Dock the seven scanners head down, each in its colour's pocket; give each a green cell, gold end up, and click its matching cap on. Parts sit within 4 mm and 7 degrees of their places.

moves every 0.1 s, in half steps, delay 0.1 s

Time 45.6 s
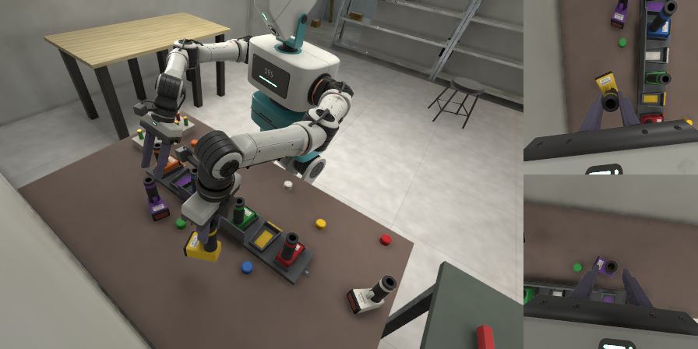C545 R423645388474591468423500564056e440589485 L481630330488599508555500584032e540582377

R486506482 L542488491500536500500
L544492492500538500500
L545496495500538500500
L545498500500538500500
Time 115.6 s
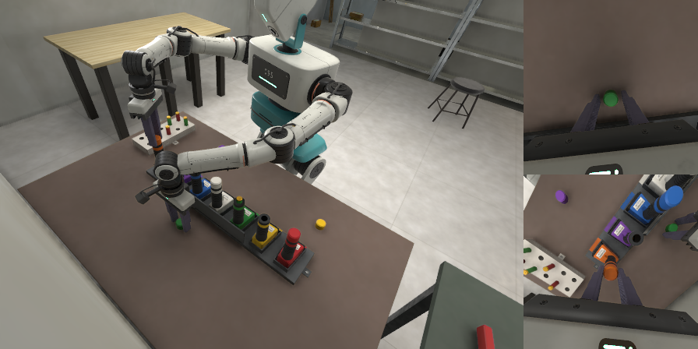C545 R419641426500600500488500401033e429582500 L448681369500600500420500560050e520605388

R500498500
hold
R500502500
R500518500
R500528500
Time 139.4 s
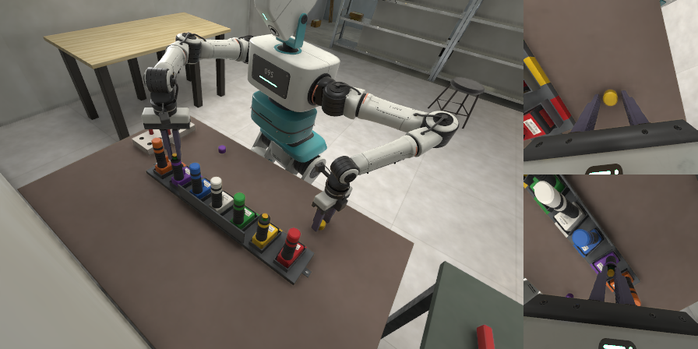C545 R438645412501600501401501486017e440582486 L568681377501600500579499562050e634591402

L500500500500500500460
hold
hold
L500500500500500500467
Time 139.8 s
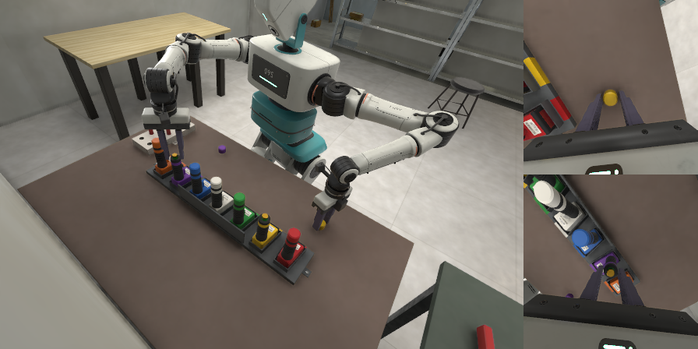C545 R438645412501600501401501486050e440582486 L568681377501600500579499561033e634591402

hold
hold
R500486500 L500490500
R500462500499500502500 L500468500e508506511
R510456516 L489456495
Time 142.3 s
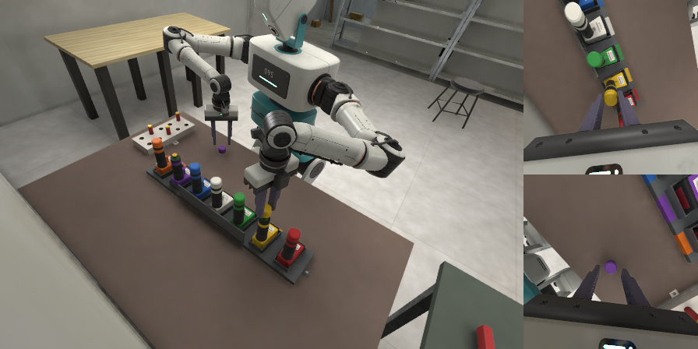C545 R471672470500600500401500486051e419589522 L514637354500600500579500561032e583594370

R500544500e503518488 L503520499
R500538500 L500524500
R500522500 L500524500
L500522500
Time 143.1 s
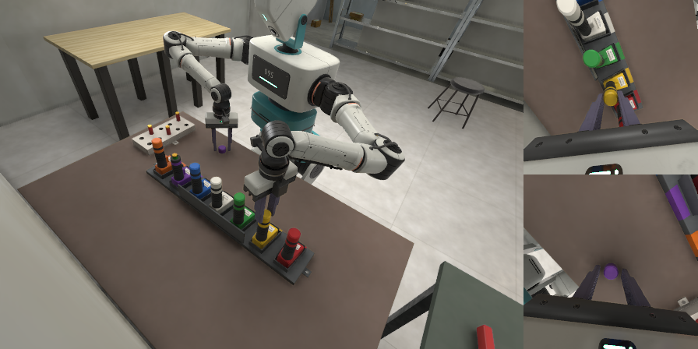C545 R471681470500600500401500485051e419593520 L514643354500600499579500561032e584597370

L501520498
L501492498e496490500
L503478499
L502478501
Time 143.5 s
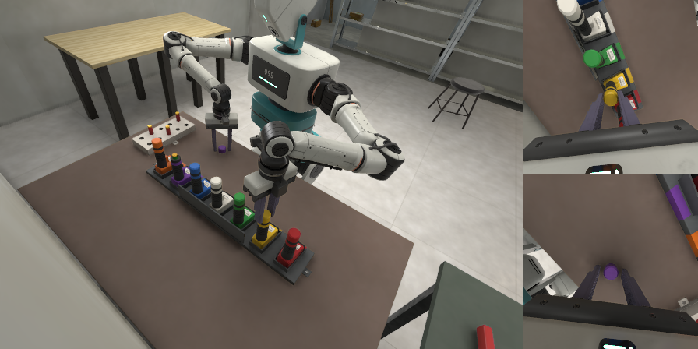C545 R471681470500600500401500485051e419593520 L514642354501600500579499561032e584596370

hold
hold
hold
hold
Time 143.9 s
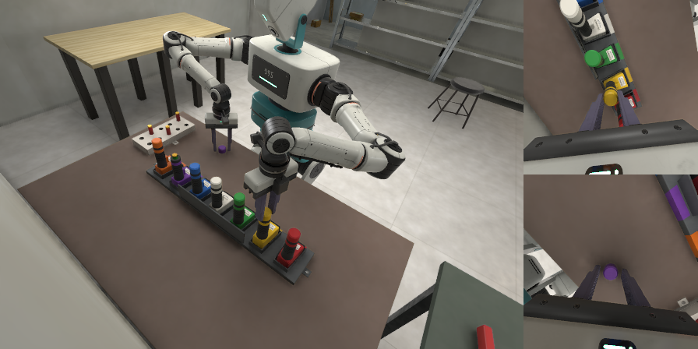C545 R471681470500600500401500485051e419593520 L514641354501600500579499561032e584595370

L500512500
L500524500
L500520500
hold
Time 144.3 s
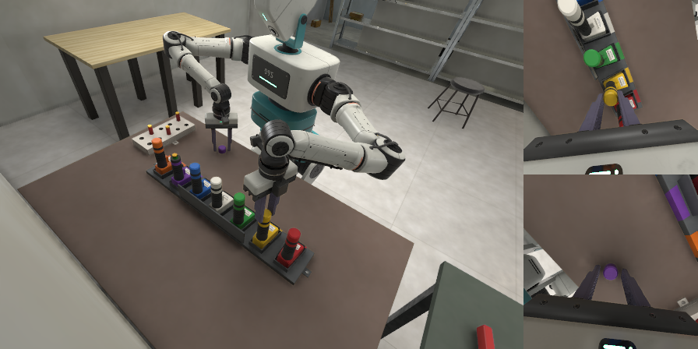C545 R471681470500600500401500485051e419593520 L514643354501600500579500561032e584596370

hold
hold
R500500500500500500460 L500506500500500500528
R500500500500500500460
R500500500500500500460
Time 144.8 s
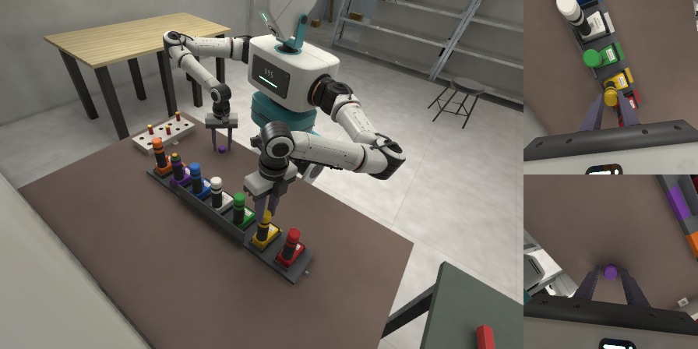C545 R471681470500600500401500485051e419593520 L514643354500600500579500561032e584596370

hold
hold
R500500500500500500467
hold
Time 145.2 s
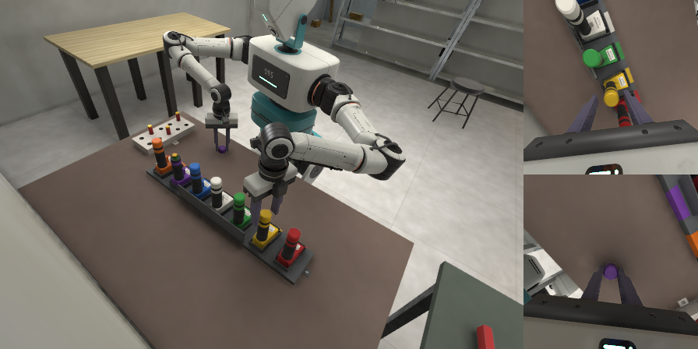C545 R471681470500600500401500485033e419593520 L514644354501600500579500561060e584597370

hold
R500488500 L500484500
R500468500 L500456500
R489450481 L511442514
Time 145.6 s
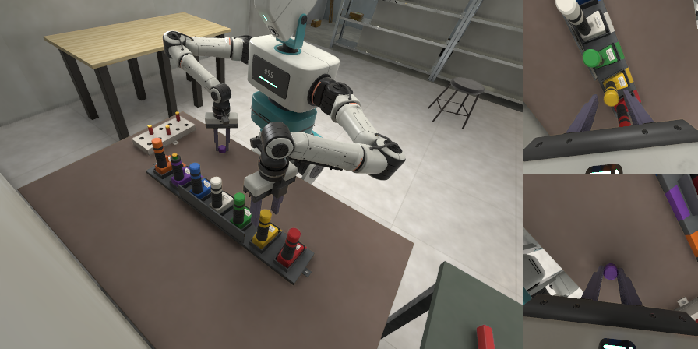C545 R471680470500600500401500485033e419592521 L514643354501600500579500561060e584596370

R472440448 L530444539
R460436427502500501500 L549456559e546478511
R456436421 L560468574e561480516
R456436421 L556484572
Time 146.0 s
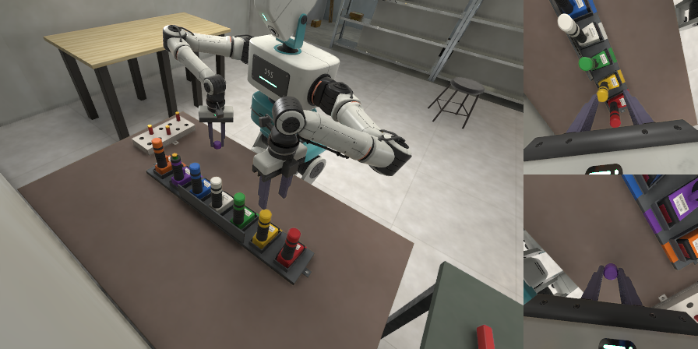C545 R466668460500600501401500486033e421586519 L520631362500600499579500561060e589592371

R454434420 L544502557
R454434420 L525510535
R456436421 L510508516
R454436420
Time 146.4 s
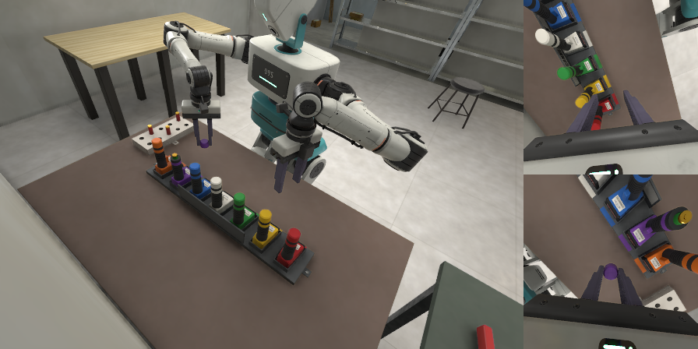C545 R456653443500600501401500485033e424581510 L529630374500600499579500561060e598592374

R454436420
R453444417
R450458411
R453478419499502502500
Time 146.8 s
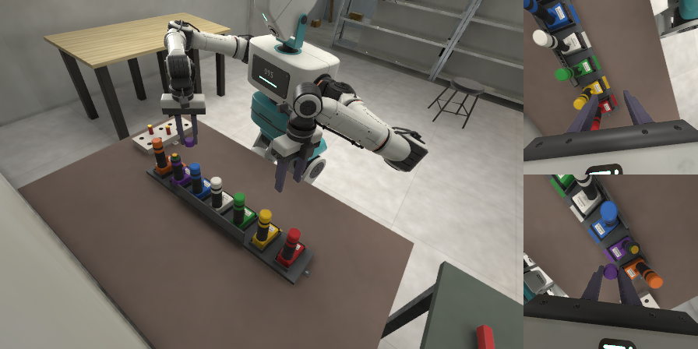C545 R446640425501600501401501485033e432577498 L530630374501600500579500561060e598592374

R464498438
R476508462
R487506485
hold
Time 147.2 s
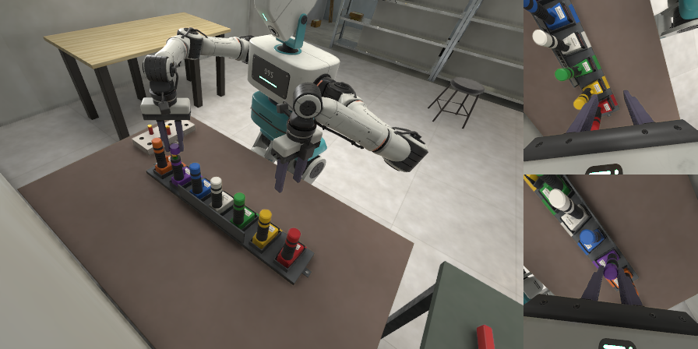C545 R439637411500600501401501486033e442579485 L530630374501600500579500561060e598592374

hold
hold
R502508501498500499500
R501516503
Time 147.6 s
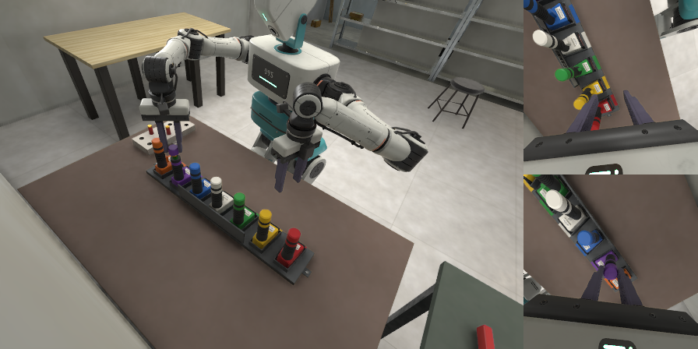C545 R438637411500600501401500486033e442578485 L530630374501600500579500561060e598592374

R501520503498500499500
R500522500
R500524500
R500524500
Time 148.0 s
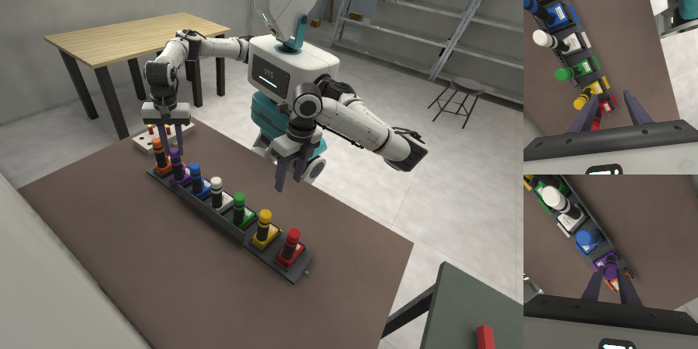C545 R438642412500600500401500486033e440580487 L530630374501600500579500561060e598592374

R500526500
R500532500
R500536500500500500500
R500530500 L499502497
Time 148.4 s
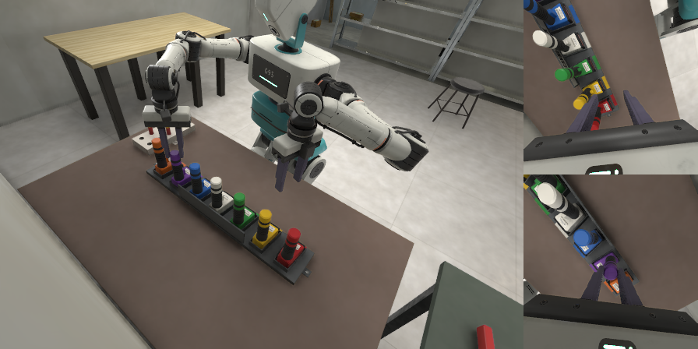C545 R438644412500600498401500486034e439582488 L530630375500600500579500561060e599592374

R499500502
R499474502
R500468500
hold
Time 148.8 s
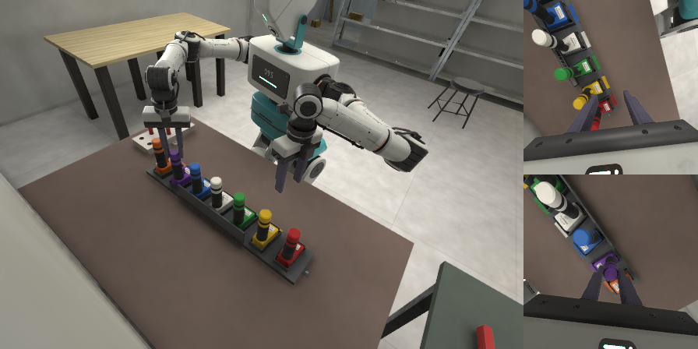C545 R438643412500600499401500486033e439581487 L530631374501600500579500561060e599592374

hold
hold
hold
R500514500
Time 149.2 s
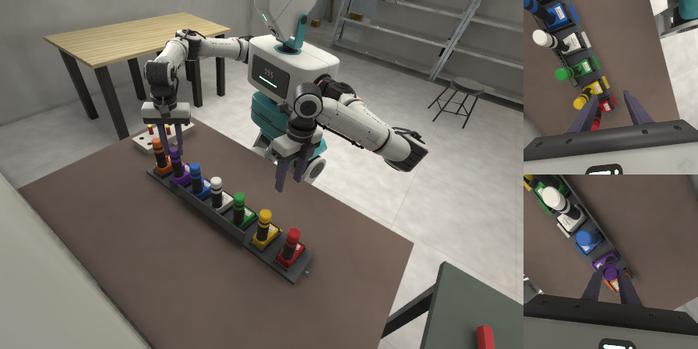C545 R438641412500600499401500486033e440580487 L530630374501600500579500561060e599592374

R500528500
R499522502
R500506500
hold
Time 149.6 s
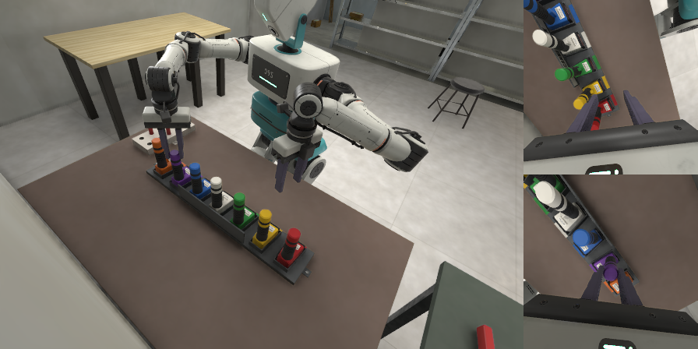C545 R438644412500600499401500486033e439582487 L530630374501600500579500561060e599592374

hold
R500502500500500500527
hold
hold
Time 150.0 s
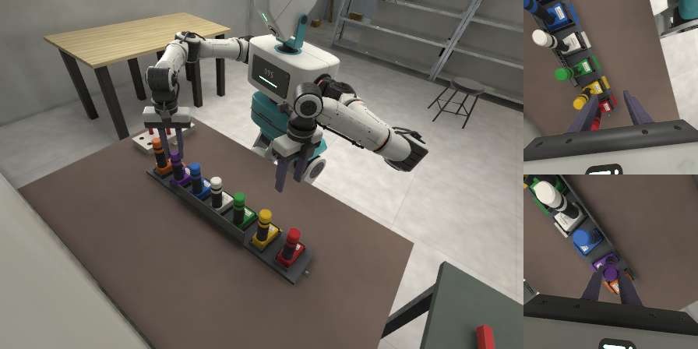C545 R438644412500600499401500486033e439582487 L530630374501600500579500561060e599592374

hold
R500502500
hold
R500496500
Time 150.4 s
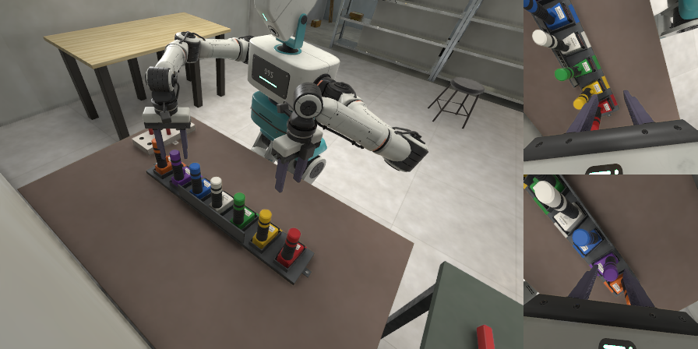C545 R438645412500600499401500486060e439582487 L530630374501600500579500561060e599592374

R500472500
R505444504
R528436529 L500500500
R552444554
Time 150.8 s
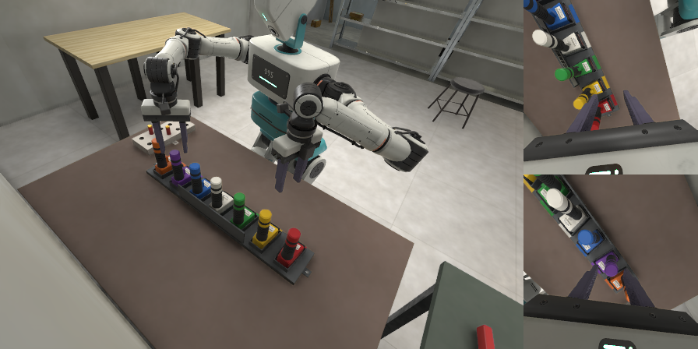C545 R439637413500600499401500486060e440579488 L530630374501600500579500561060e599592374

R566460570e470458557
R569476573e472470553
R557494561e478486540
R539508543
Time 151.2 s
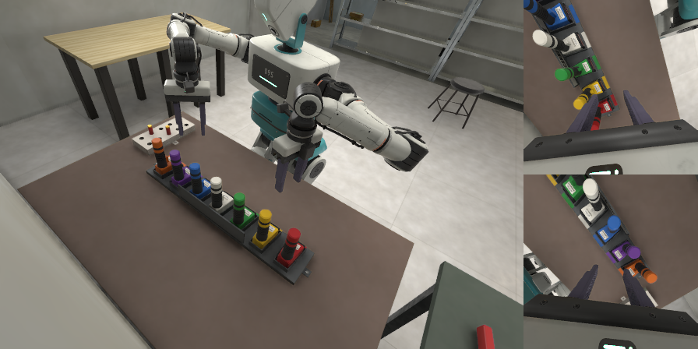C545 R454629429499600498401499486060e433570501 L530630374500600500579500561060e599592374

R521510521
R508504506
hold
hold
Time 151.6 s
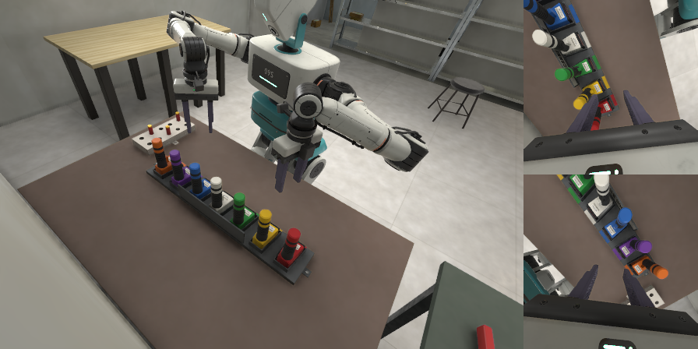C545 R457630431500600499401500486060e432570503 L530630374501600500579500561060e599592374

hold
hold
hold
hold
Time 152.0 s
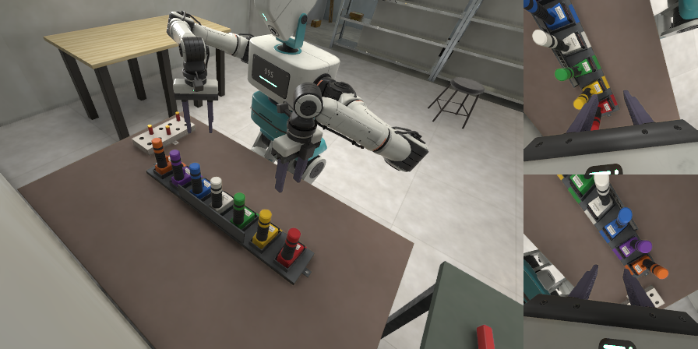C545 R457630431500600499401500486060e432570502 L530630374501600500579500561060e599592374

hold
hold
hold
hold
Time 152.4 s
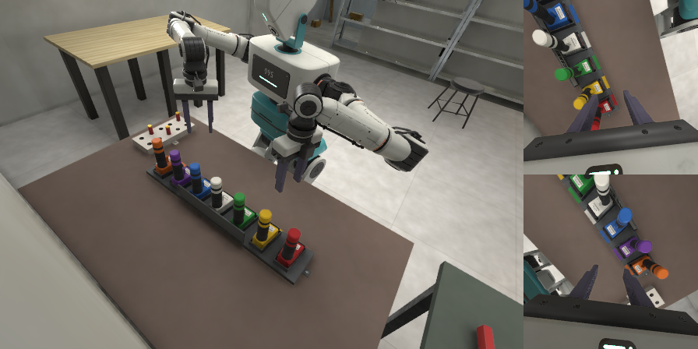C545 R457630431500600499401500486060e432570502 L530630374501600500579500561060e599592374

done
